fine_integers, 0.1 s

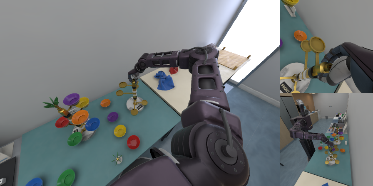R 545 -301 306, -8 -3 -100, 94 34 -8, 22, tips 13 21 104, 20 55 104, 4 57 104, -8 33 49, -18 33 45. Base. Head -36 49. Camera 113 -48 760, 53 -38 -76, -58 -81 0
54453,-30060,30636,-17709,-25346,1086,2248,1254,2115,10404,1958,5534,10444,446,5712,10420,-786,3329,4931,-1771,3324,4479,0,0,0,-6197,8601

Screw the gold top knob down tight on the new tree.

54634,-30025,30698,-18885,-24430,1035,761,1572,5009,9210,1861,4397,10137,432,4524,9979,-793,3384,4858,-1754,3366,4401,0,-1,-4,-6185,8601
